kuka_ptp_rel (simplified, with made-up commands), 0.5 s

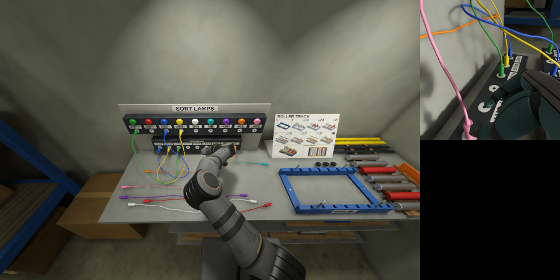R joints -54 66 -64 93 -53 -65 17, 621 180 115, 71 1 -71, -1 100 0, 16, tips 13 19 105, 13 59 105, 5 37 61. Torso joints 581. Base. Head 0 42. Camera 24 159 740, 75 0 -66, 0 -100 0

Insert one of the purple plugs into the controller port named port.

PTP_REL {A1 -13.92, A2 -5.74, A3 -3.29, A4 19.92, A5 8.74, A6 11.80, A7 -0.73}
GRIP(16.6)
SET_thumb({thumb_x -0.2, thumb_y 1.2, thumb_z -0.1})
